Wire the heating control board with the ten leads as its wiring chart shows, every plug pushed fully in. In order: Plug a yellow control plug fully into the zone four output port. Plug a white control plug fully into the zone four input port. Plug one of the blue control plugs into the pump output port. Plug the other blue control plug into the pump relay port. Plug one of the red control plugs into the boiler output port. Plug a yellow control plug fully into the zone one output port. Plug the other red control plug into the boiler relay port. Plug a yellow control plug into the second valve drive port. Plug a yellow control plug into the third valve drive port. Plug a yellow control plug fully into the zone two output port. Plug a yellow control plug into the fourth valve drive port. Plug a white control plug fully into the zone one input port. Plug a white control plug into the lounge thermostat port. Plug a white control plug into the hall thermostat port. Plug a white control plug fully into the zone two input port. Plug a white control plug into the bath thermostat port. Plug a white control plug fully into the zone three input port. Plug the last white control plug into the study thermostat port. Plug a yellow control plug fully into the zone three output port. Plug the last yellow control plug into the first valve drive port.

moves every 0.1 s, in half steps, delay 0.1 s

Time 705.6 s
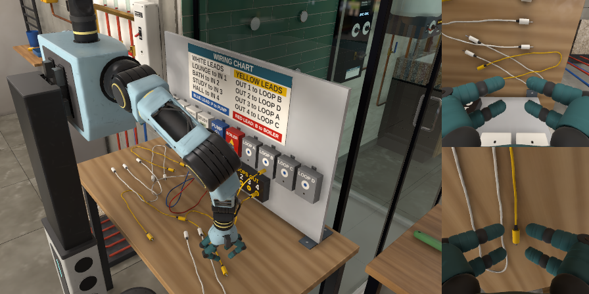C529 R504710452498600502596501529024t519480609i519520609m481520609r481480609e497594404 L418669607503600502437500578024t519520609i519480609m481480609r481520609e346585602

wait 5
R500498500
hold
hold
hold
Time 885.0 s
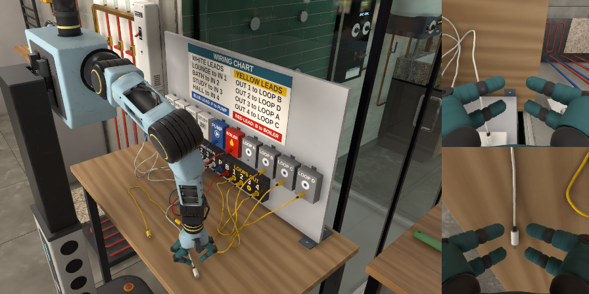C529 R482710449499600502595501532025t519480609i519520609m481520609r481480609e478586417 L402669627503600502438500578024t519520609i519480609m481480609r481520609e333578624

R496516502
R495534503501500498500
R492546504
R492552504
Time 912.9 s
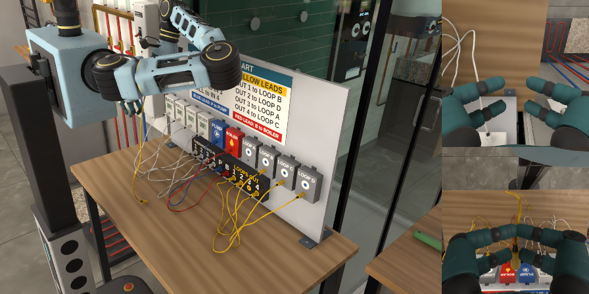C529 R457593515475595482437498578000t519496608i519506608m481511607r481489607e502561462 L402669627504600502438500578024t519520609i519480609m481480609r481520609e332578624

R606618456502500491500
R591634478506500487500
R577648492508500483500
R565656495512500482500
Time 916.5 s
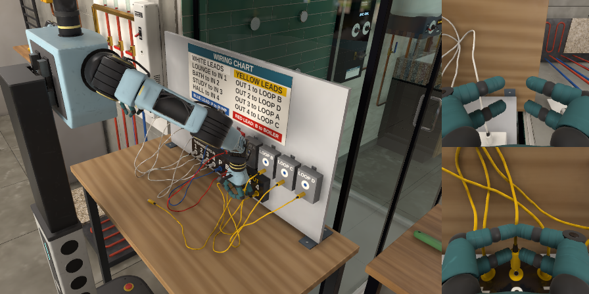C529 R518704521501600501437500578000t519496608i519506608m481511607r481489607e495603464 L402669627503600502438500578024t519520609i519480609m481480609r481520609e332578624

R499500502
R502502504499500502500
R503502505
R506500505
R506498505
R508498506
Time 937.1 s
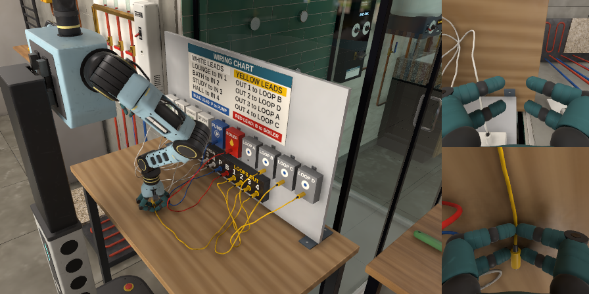C529 R439722524501600499405500469000t519494609i519508609m481514608r481486608e481621480 L402669627504600502438500578024t519520609i519480609m481480609r481520609e332578624

Rt500503498i500496497m500496498r500504498
Rt500508493i500487490m500487492r500513492
Rt500512488i500481482m500481484r500519484
Rt500513488i500480481m500481484r500519484
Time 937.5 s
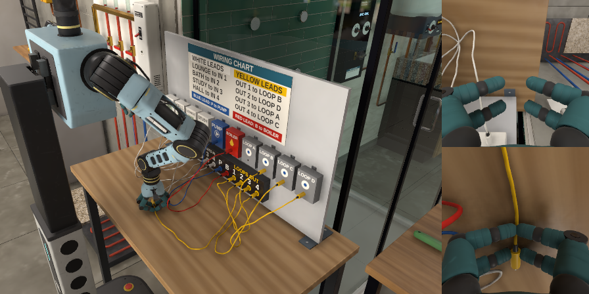C529 R439722524501600498405500469000t519495609i519507609m481512608r481488608e481621480 L402669627503600502438500578024t519520609i519480609m481480609r481520609e332578624

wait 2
R500490497502500501500
R500474497504500501500
R502444497508502503500
R507416498510504503500
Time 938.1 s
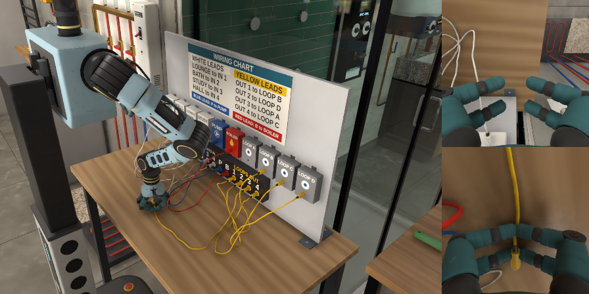C529 R439721524500600499405500469000t519495608i519506608m481511607r481489607e482621479 L402669627503600502438500578024t519520609i519480609m481480609r481520609e332578624

R522388497509510502500
R538368497504516501500
R552356495502524501500
R565356495500530500500e552420447
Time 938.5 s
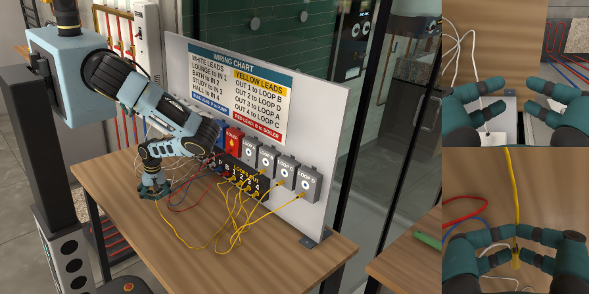C529 R442705524499600504404500473000t519495608i519506608m481511607r481489607e489614473 L402669627504600502438500578024t519520609i519480609m481480609r481520609e332578624

R587374493500542500500i500482482e544420438
R609396492500554500500
R633426490500566500500
R647450489500574500500
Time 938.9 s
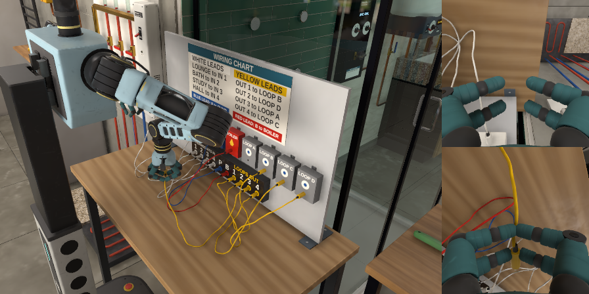C529 R455685523500600505400500493000t519495608i519506608m481511607r481489607e496601463 L402669627504600502438500578024t519520609i519480609m481480609r481520609e332578624

R658466487497578500500
R661472487497578500500
R661472487497578500500
R658474487499578502500
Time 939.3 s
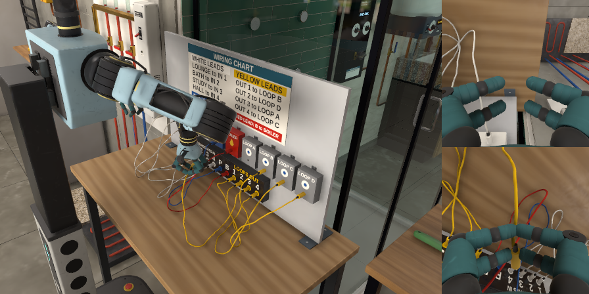C529 R479678522501600504406500533000t519495608i519506608m481511607r481489607e498593452 L402669627504600502438500578024t519520609i519480609m481480609r481520609e332578624

R657476489498578499500
R650482491498572499500
R619492505498552499500e508492522
R586502517
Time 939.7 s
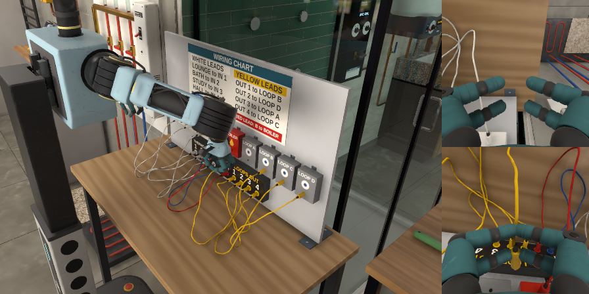C529 R504674520501600502428500569000t519495608i519506608m481511607r481489607e498590448 L402669627503600502438500578024t519520609i519480609m481480609r481520609e332578624

R551506523500510500500
R529506518
R514504511500500500500
hold
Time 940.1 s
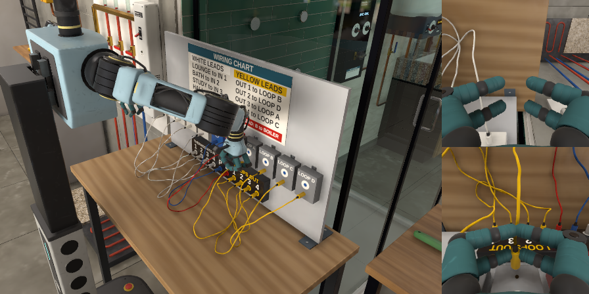C529 R515675523501600501437500578000t519495608i519506608m481511607r481489607e499590453 L402669627503600502438500578024t519520609i519480609m481480609r481520609e332578624

R500500500
hold
hold
R502498501498500499500
R502498504
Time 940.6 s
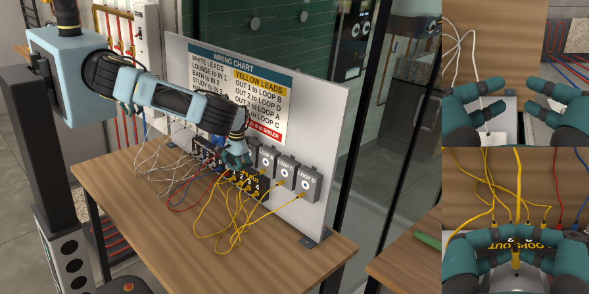C529 R516675524501600501437500578000t519495608i519506608m481511607r481489607e499590454 L402669627503600502438500578024t519520609i519480609m481480609r481520609e332578624

R505496507
R507498508500502500500
R508498506
R508498506
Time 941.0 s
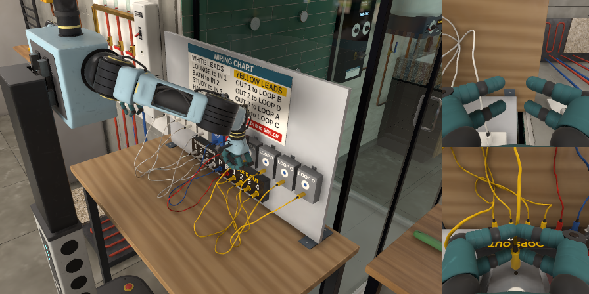C529 R517675525501600500437501578000t519495608i519506608m481511607r481489607e499590456 L402669627503600502438500578024t519520609i519480609m481480609r481520609e332578624

R508498506500500500500
R509498507
R509498507
R513498510
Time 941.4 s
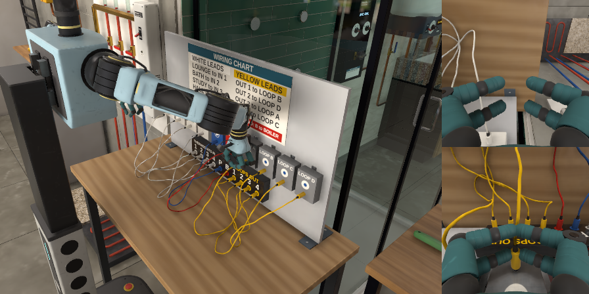C529 R518675526501600500438500578000t519495608i519506608m481511607r481489607e500591457 L402669627503600502438500578024t519520609i519480609m481480609r481520609e332578624

R516498512
R517498514
R517498511
hold
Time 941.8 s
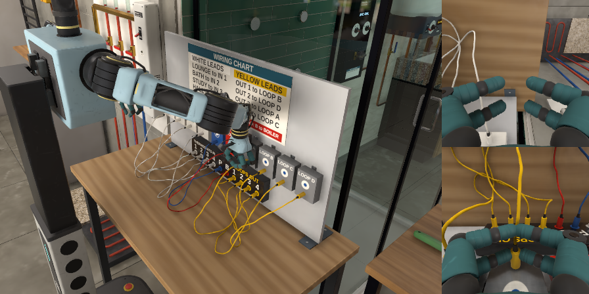C529 R519675527501600500438500578000t519495608i519506608m481511607r481489607e500591459 L401669626504600503438500578024t519520609i519480609m481480609r481520609e332578624

R505500504
R495498496
hold
hold
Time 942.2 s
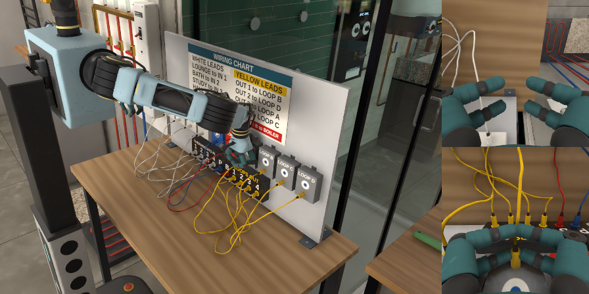C529 R520675527501600501438501578000t519495608i519506608m481511607r481489607e500591459 L402669627504600502438500578024t519520609i519480609m481480609r481520609e333578624

hold
hold
R497500498i500482483
Rt500506494i500488489m500488490r500512490
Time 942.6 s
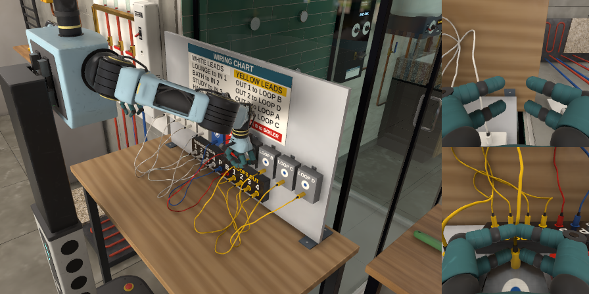C529 R520675527501600500438500578000t519495608i519506608m481511607r481489607e500591459 L402669627503600502438500578024t519520609i519480609m481480609r481520609e332578624

Rt500494499i500502497m500499498r500501498
Rt500488500i500512500m500508501r500493501
Rt500487502i500515502m500509502r500491502
Rt500489502i500512502m500509502r500491502
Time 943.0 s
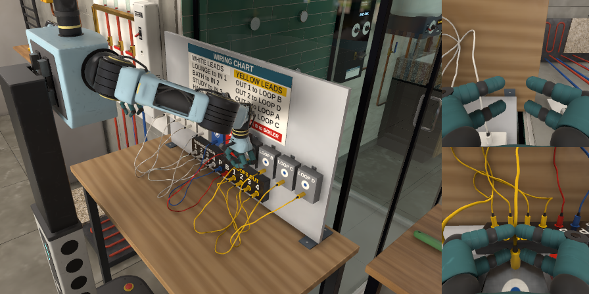C529 R520675527501600500438500578003t519490607i519509607m481513608r481486607e500591458 L402669627503600502438500578024t519520609i519480609m481480609r481520609e332578624

R500498497i500506501m500504501r500495501
Rt500498500m500501500r500499500
hold
hold
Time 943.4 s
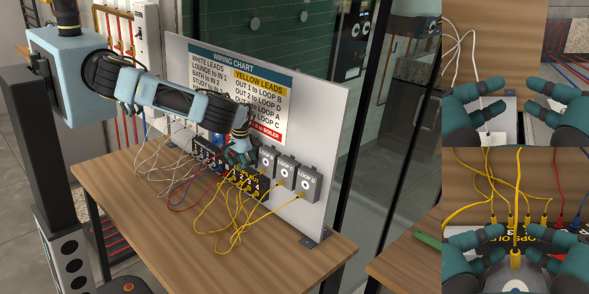C529 R520675527501600500438500578025t519480609i519520609m481521609r481479609e500591458 L402669627503600502438500578024t519520609i519480609m481480609r481520609e332578624

R497498498
R494488495501500498500
R486476489
R473456476502500497500
R459442465505500497500
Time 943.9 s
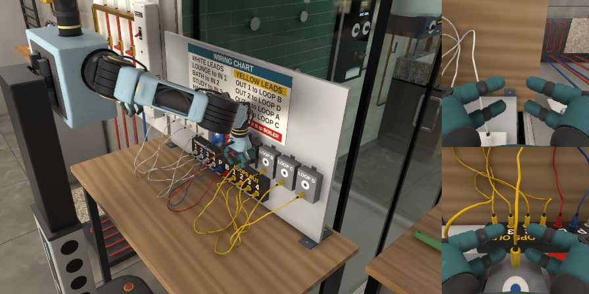C529 R519673526502600501438501578025t519480609i519520609m481521609r481479609e500590457 L402669627503600502438500578024t519520609i519480609m481480609r481520609e332578624

R454444461
R456456465
R470474476500500500500
R483488486
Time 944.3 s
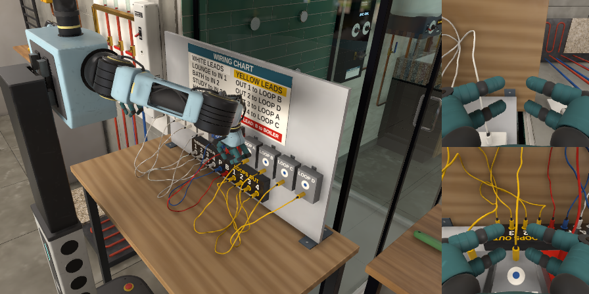C529 R512664521504600503438500578025t519480609i519520609m481521609r481479609e498586448 L402669627503600502438500578024t519520609i519480609m481480609r481520609e332578624

hold
hold
hold
hold
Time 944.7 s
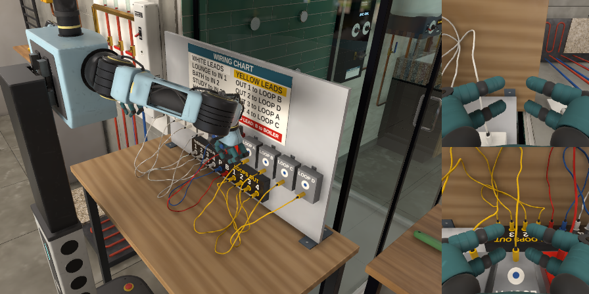C529 R511664520504600503438500578025t519480609i519520609m481521609r481479609e498586446 L402669627503600502438500578024t519520609i519480609m481480609r481520609e332578624

hold
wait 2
R498498499
hold
hold
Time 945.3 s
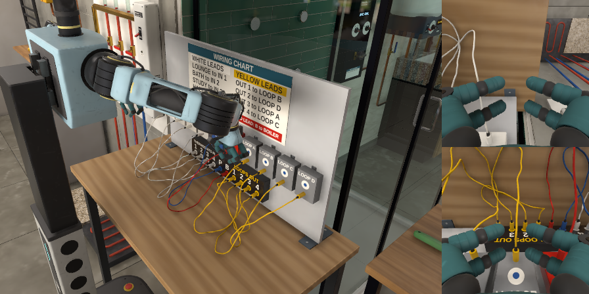C529 R511664520503600503438500578025t519480609i519520609m481521609r481479609e498586446 L402669627503600502438500578024t519520609i519480609m481480609r481520609e332578624

R496500486t500491504i500509504m500509504r500491504 L488500498t500508503i500492503m500492503r500509503
R492502471t500480516i500522519m500522519r500478519 L474500497t500520515i500478518m500478518r500522518
R488504444t500469521i500530521m500530521r500470521 L447500499t500531520i500466521m500466521r500534521
R483506418t500465516i500537516m500537516r500463516 L420498498t500535516i500464517m500464517r500536517
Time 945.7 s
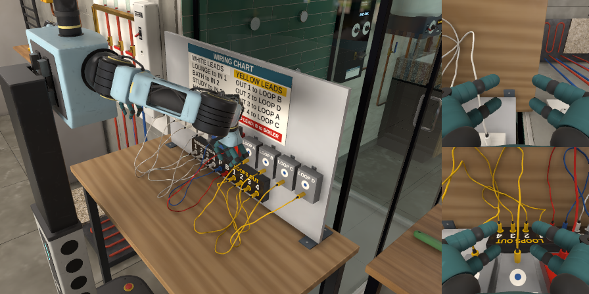C529 R511664518504600503438500578051t519466620i519533621m481533621r481467620e497585445 L400669627503600502438500579050t519533620i519468620m481468620r481532620e331578623

R477510387 L392498498
R473512364i500516501m500516501r500484501 L370498499t500512502i500485501m500484501r500516501
R470512351t500495500 L370500499t500506500
R469512346 L383500499e422478428
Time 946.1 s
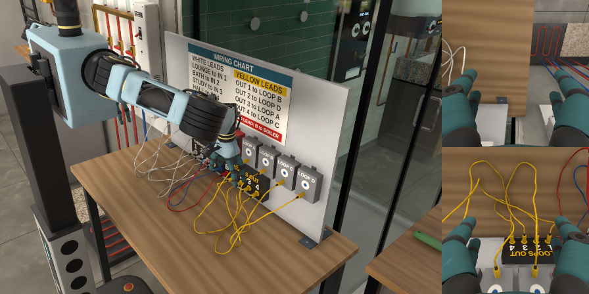C529 R508665501504600503438500578112t519436631i519565631m481565631r481435631e491582432 L383669627504600502438500579111t519563631i519436631m481436631r481564631e319575615

R470514344i500501500m500501500r500499500 L412500499i500498500m500499500r500501500e443484443
R471514347 L439500500
R472512361e412448430 L466500501
R476510379
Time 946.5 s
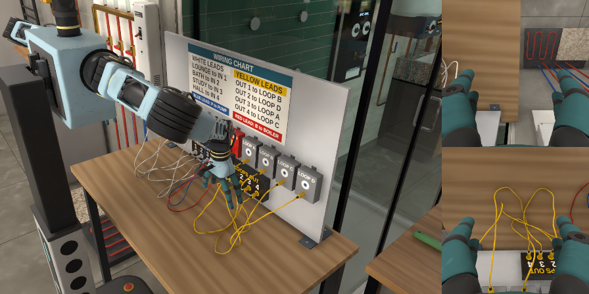C529 R503668476504600503438500578112t519434631i519566631m481566631r481434631e478574416 L369669627504600502438501579112t519566631i519434631m481434631r481566631e308572605

R481508408
R487506436
R492502465 L498500499
R495500483
